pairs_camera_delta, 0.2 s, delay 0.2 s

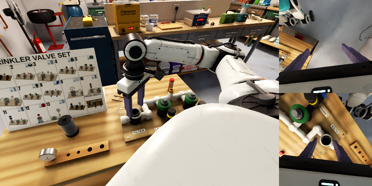R -18 64 524, -1 74 67, -56 55 -62, 66. L -494 275 -81, 0 74 67, -64 51 -57, 128. Base. Head -50 42. Camera 489, 0 -74 -67

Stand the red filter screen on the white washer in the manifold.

R: position x=+46 y=-56 z=+17 rotation rx=+0.0 ry=+0.1 rz=+0.0 | L: position x=+0 y=+0 z=+0 | base forward=+0 left=+0 turn_left=+0.0 | head pan=+0.1 tilt=+0.0
